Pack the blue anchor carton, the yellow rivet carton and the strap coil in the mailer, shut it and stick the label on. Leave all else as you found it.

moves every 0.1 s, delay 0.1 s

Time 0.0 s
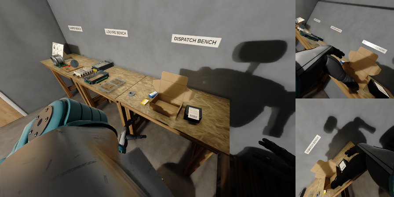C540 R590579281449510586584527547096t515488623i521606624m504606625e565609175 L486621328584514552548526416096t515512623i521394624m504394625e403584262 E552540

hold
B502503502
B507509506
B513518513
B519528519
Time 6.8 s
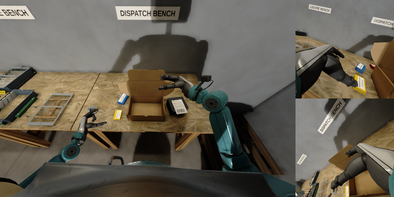C551 R514575334402510517519527594096t515488623i521606624m504606625e579604246 L423635323563546563559524423062t515505625i516401625m506456574e388588212 E502551

L493508519492506506500e499504515
L492506519492506505500e487494524
L490506518492505505500e476483531
L486505517492504506500
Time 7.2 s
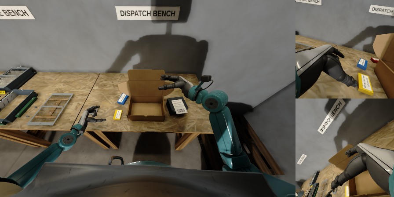C551 R514575334402510517519527594096t515488623i521606624m504606625e579604246 L419638330564557552551519416062t515505625i516401625m506456574e383585222 E502551

L485505516492503506500
L483503516491502507500
L481502516491502507500
L479501514491501506500
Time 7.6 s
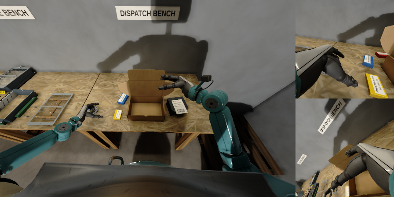C551 R514574334402510517519527594096t515488623i521606624m504606625e579604246 L412639336560568543547514413062t515505625i516401625m506456574e373573238 E502551

L481500512492500505500
L479498512492499505500
L476497512491499506500
L477496510491499506500
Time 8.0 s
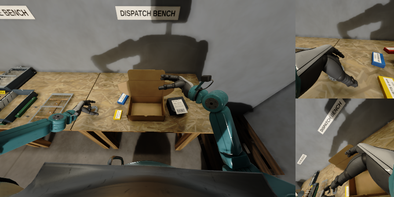C551 R514574334402510517519527594096t515488623i521606624m504606625e579604246 L402639342553578533547506412062t515505625i516401625m506456574e370562248 E502551

L481496507493499504500
L484499506494499503500
L485502506494498503500
L488507504496498503500
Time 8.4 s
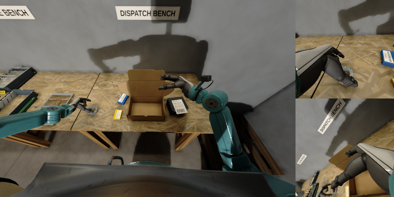C551 R514574334402510517519527594096t515488623i521606624m504606625e579604246 L394639344548583528549501413062t515505625i516401625m506456574e369553257 E502551

L494514502e505502510
L499513500
L500505500
hold
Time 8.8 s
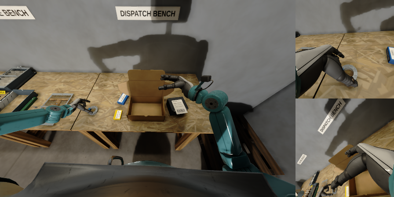C551 R514575334402510517519527595096t515488623i521606624m504606625e579604246 L393643344548584527549500413062t515505625i516401625m506456574e370554259 E502551

hold
hold
L507496503501504499500
L514492507503508497500
L519489509504511496500
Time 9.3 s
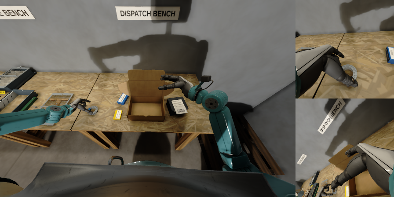C551 R514575334402510517519527595096t515488623i521606624m504606625e579604246 L396642345549583526545501411062t515505625i516401625m506456574e371555259 E502551

L519488509504512496500
L511489506502511498500
L502493502501510500500
L493496498499507501500
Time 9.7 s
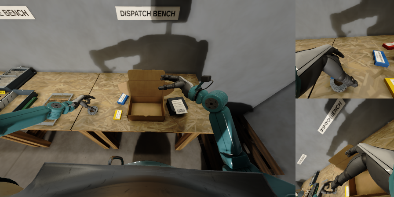C551 R514575334402510517519527595096t515488623i521606624m504606625e579604246 L402637348556580521530503405062t515505625i516401625m506456574e371559257 E502551

L488499494498504502500
L484500494497502504500
L484502494497501504500
L487504496498500503500
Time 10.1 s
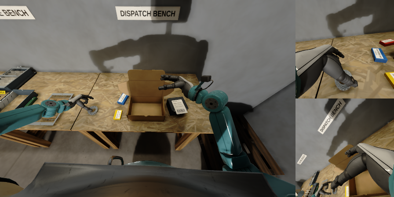C551 R514575334402510517519527595096t515488623i521606624m504606625e579604246 L396637346554583515525501403062t515505625i516401625m506456574e370557256 E502551

L492507497
L497512498
L500516499
L500512500
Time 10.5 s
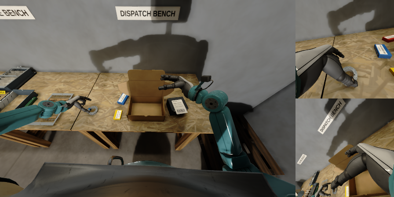C551 R514575334402510517519527595096t515488623i521606624m504606625e579604246 L393642344553584514525500403062t515505625i516401625m506456574e371560256 E502551

hold
hold
hold
L500508500t500495500i500505500
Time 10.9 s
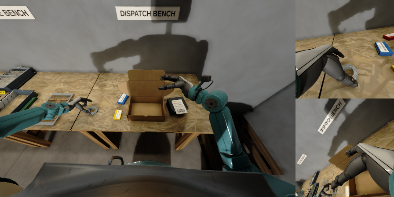C551 R514575334402510517519527595096t515488623i521606624m504606625e579604246 L393643344553584514525500403062t515505625i516401625m506456574e372562256 E502551

L500516500
L501520500t500499500i500502500
L500518500t500494501i500507501m500500498
L500516500t499496500i499506500m501500500
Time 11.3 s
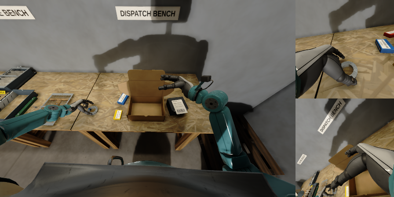C551 R514575334402510517519527594096t515488623i521606624m504606625e579604246 L393651344553584514525500403052t516499625i516409626m506456573e375568257 E502551

L500512500t500497500m500500501
L500507500t500499499i500503499m500500501
Lt500498499i500499500
Lt500497499
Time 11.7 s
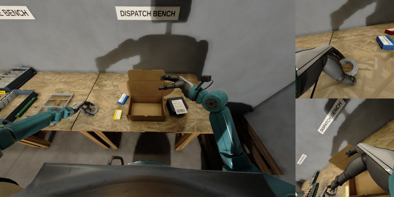C551 R514575334402510517519527595096t515488623i521606624m504606625e579604246 L393653345553584514525500403048t515497624i515412625m506456574e377571257 E502551

Lt499500500i500502500
Lt500494501i501510500m500500499
Lt500488501i501515500m500500497
Lt501483500i501518499
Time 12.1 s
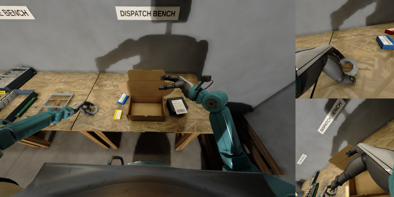C551 R514575334402510517519527595096t515488623i521606624m504606625e579604246 L393653344553584514525500403045t515495625i515414625m506456572e377571257 E502551

Li501516499m500500497
Lt501483499i501516499m500500497
L500498500t500483499m500500497e499501498
L500491500m500500497e496496496
L500483500e491487497
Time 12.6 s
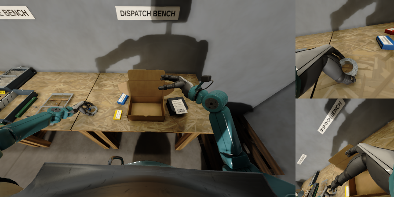C551 R514575334402510517519527595096t515488623i521606624m504606625e579604246 L394651344553584514525500403044t514495624i515414625m506456568e377571256 E502551

L500476501500500500500t502484500i501517499m500500497e488480498
L500474500
L500482500m500500497
hold
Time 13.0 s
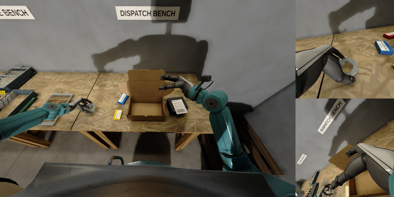C551 R514575334402510517519527594096t515488623i521606624m504606625e579604246 L394643344553584514525500403045t515495625i515415625m506456565e372563255 E502551

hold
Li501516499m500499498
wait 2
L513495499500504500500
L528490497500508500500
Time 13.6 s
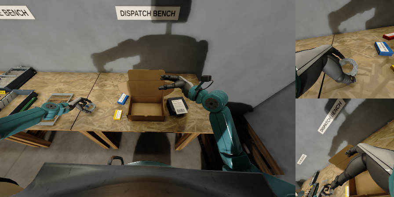C551 R514575334402510517519527595096t515488623i521606624m504606625e580604246 L398642344553584511521500402045t515495625i515414625m506455563e372562256 E502551

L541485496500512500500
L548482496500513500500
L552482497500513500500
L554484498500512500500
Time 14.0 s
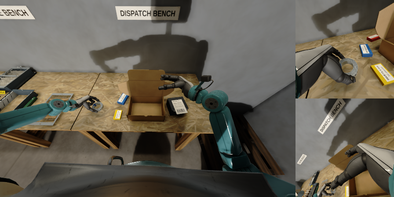C551 R514575334402510517519527595096t515488623i521606624m504606625e579604246 L415636342554584503505500400045t515495625i515415625m506455563e372557260 E502551

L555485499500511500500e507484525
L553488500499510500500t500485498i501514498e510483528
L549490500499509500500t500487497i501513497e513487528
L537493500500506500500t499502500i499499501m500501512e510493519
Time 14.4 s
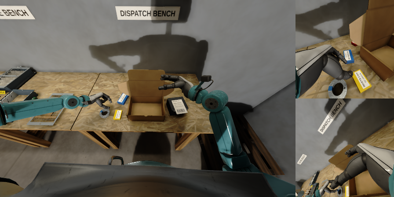C551 R514575334402510517519527594096t515488623i521606624m504606625e579604246 L440630342554584494488500401010t516472623i517439623m506455563e376551271 E502551

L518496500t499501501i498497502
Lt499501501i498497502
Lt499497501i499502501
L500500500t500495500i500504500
